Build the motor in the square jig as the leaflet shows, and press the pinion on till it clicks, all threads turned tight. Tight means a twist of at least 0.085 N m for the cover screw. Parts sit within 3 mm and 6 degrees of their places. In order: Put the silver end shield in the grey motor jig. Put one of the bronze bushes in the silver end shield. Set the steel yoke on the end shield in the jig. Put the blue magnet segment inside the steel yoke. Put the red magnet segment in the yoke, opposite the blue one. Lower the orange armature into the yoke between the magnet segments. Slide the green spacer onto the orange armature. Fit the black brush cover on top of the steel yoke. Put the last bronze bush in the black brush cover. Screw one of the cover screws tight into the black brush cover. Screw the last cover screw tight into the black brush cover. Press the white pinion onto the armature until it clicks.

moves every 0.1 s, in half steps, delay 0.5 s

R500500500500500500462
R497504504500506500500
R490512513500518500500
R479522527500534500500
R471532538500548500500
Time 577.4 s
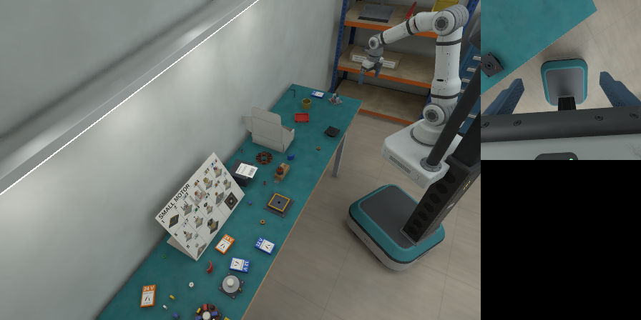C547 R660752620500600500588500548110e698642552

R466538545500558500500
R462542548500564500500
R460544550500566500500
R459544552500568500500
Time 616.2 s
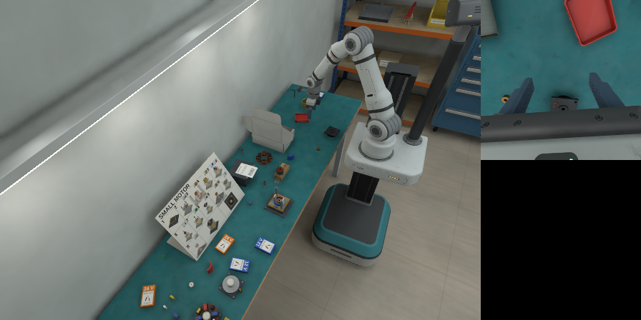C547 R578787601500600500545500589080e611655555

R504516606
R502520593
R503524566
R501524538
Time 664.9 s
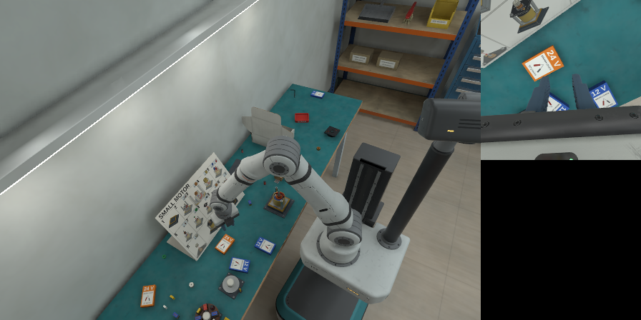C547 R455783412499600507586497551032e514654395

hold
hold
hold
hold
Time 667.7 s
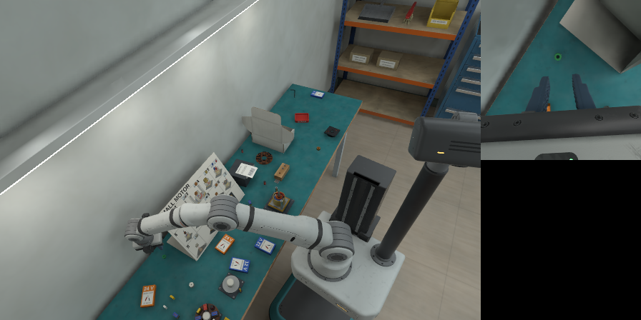C547 R378786391498599514598500517032e466695376

hold
R498514502500496500500
R499530506500490500500
R499552508500484500500
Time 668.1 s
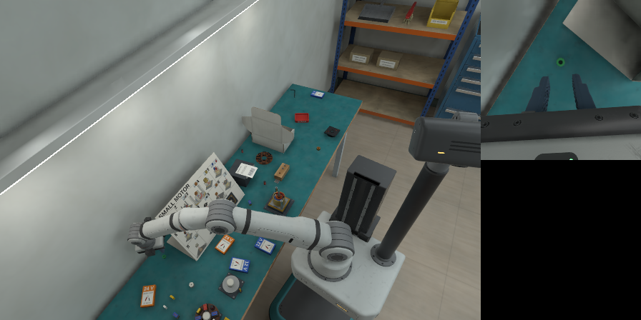C547 R376794392498599514599500517032e464702377

R499562510500480500500
R499568510500480500500
R497562510500484502500
R499548506
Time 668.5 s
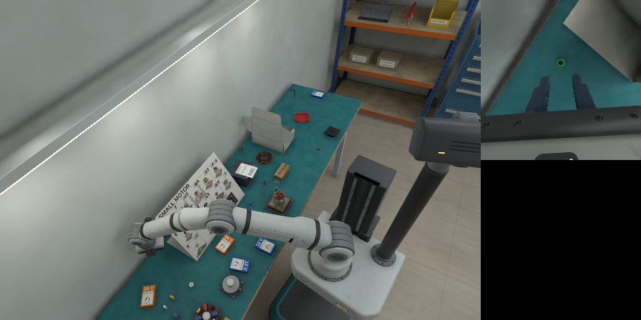C547 R376796392497599514598500519032e463702377

R499532504
R498516502
R500506502
hold
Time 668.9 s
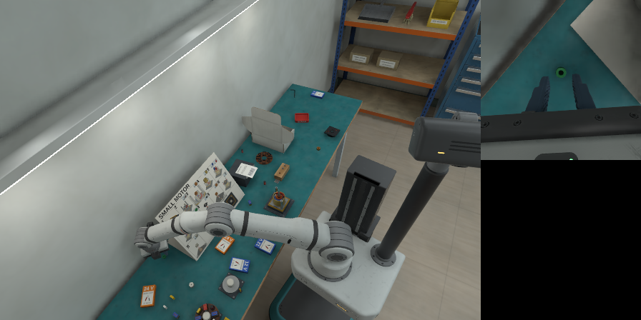C547 R376809394496599513595500532032e461708378

R500498500500500500475
hold
hold
hold
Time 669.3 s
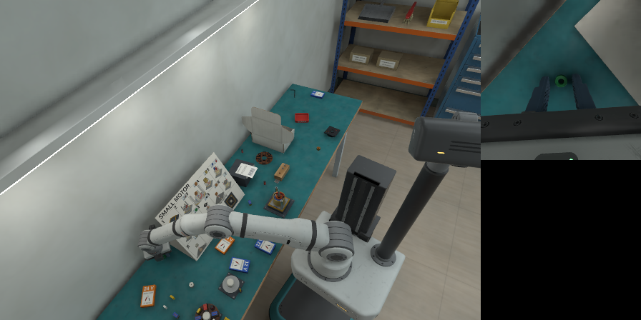C547 R376815395495599513594501534032e460713379

hold
hold
hold
hold
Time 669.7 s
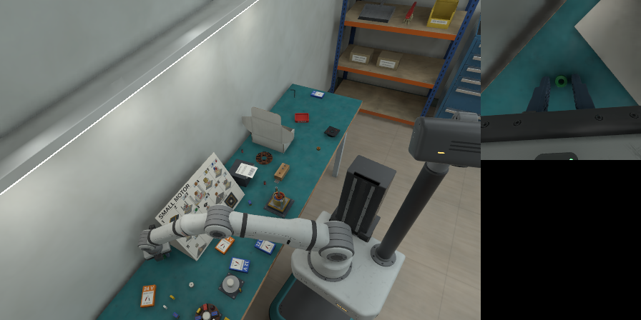C547 R376815395495599513594501534026e460713379

R502480498
R503456496
R503426492
R504408487
R506392485
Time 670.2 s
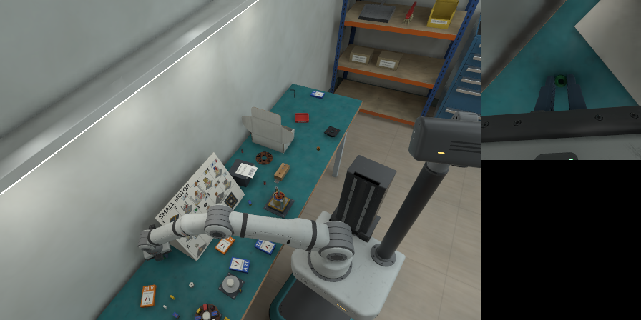C547 R376815395495599513594501534017e460713379

R512386486
R519386491
R528388496
R541394505500502498500
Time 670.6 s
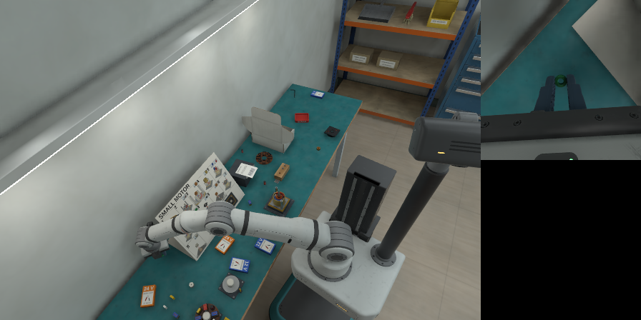C547 R376804394494599513594501534017e462707378

R556402515500504498500
R576422526500504498500
R590440536500504500500
R599466545502506500500
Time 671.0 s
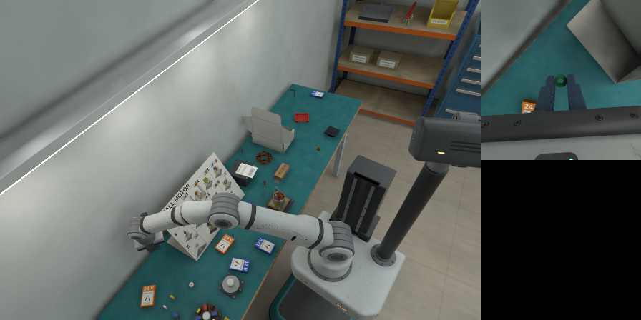C547 R379781391494599513594501534017e468692377

R604486551500506498500
R604502553500506498500
R602508553500506498500
R604510553500506500500
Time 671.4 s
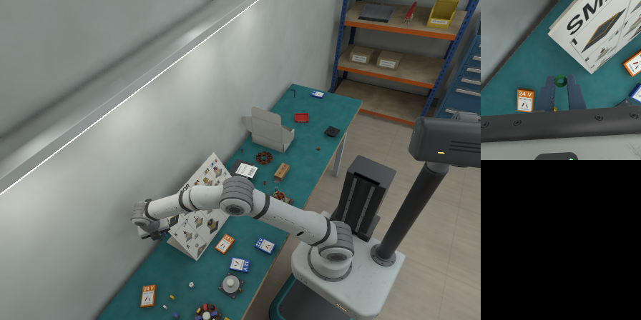C547 R392763395495599513595501532017e479674377

R604510553500506500500
R604510555500506498500
R602510555500506498500
R602510555502506500500
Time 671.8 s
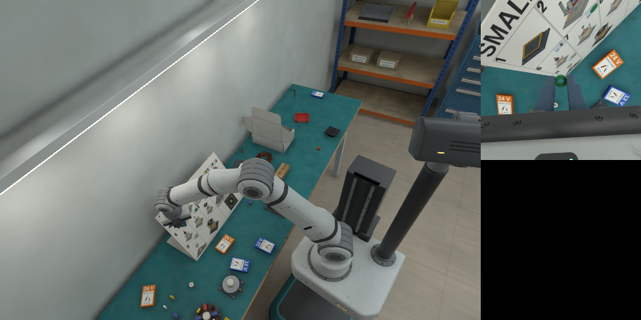C547 R413760405495599513596501528017e495660381

R604510553502506500500
R604510553500506498500
R602510553500506498500
R602510555
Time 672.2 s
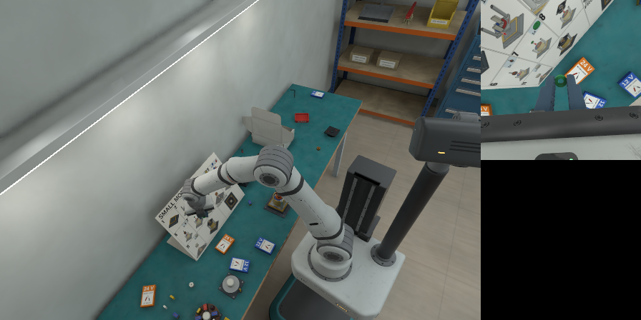C547 R435763416496599513597501524017e507652384

R604510553502504500500
R604510553500506500500
R602510553500508498500
R602510555500506498500
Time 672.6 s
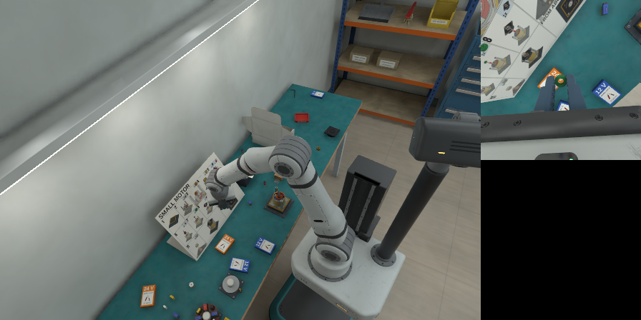C547 R457765427497599514598501520017e519646387

R602512555502506500500
R604514553502506500500
R602516551500506498500
R594520550500506498500
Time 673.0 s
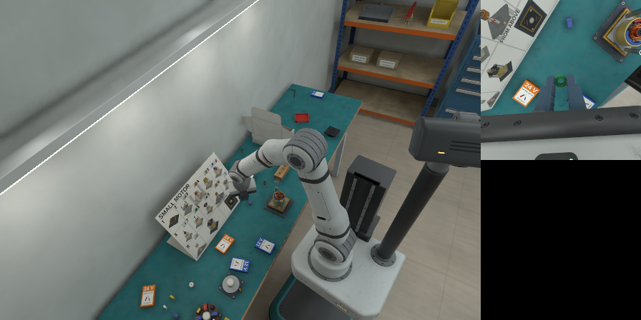C547 R478767438497599514599501516017e529643389

R583522545
R561522532
R537522519502502500500
R515514510
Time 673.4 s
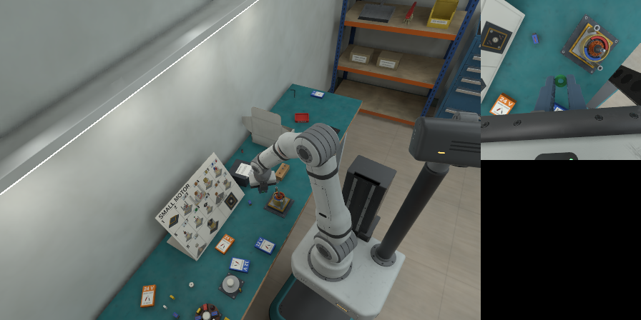C547 R500770449497599514599501512017e537642392

hold
R500500500
hold
hold
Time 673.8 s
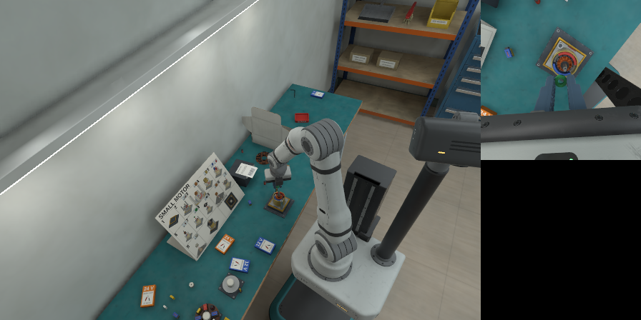C547 R515774457498599514600501509017e542643398

hold
R498514500498500498500
R498530500
R498540500
R500540500
R500544500
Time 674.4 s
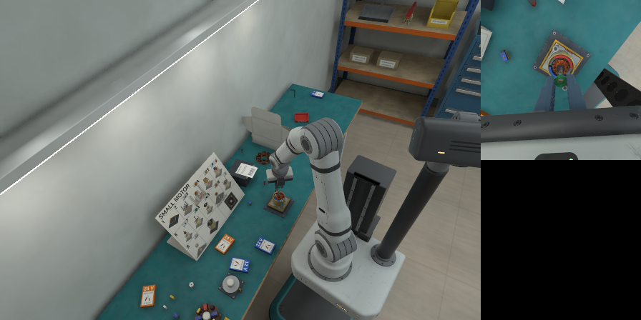C547 R516776458498599515600500509017e542643400

R500548500
R498546500
R500536500
R500520500500500500500
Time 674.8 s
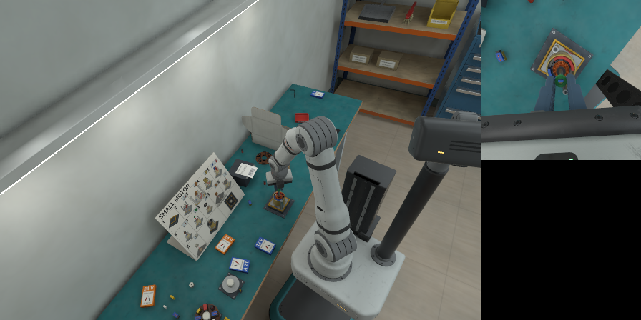C547 R516782458499599514600500509017e539645404

hold
hold
R500500500500500500510
hold
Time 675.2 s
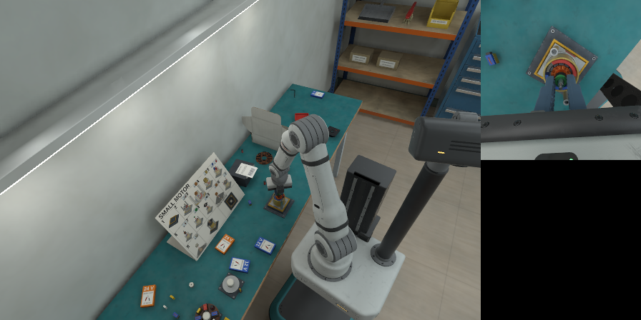C547 R516791458499599514600500509017e536650412

hold
hold
hold
hold
R500480500
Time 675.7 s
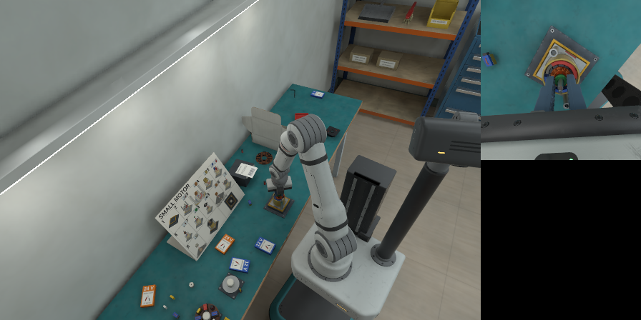C547 R516793458499599514600500509017e535651414

R500458500
R500438502
R499432508498502500500
R497444537496510501500
R495462567494516501540
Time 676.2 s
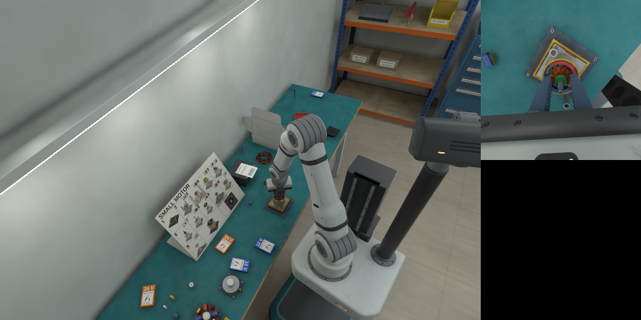C547 R516793458499599514600500509027e535651414

R494484588492520501540
R492494590494520501540
R496502571496518501540
R497502549496512501540
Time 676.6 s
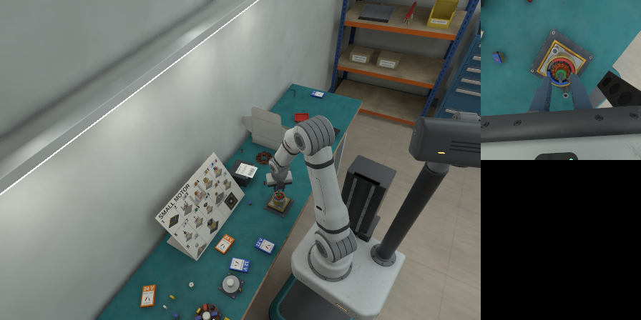C547 R516782459499599513600500508027e539646406

R499502524498506500536
R499500508
hold
hold
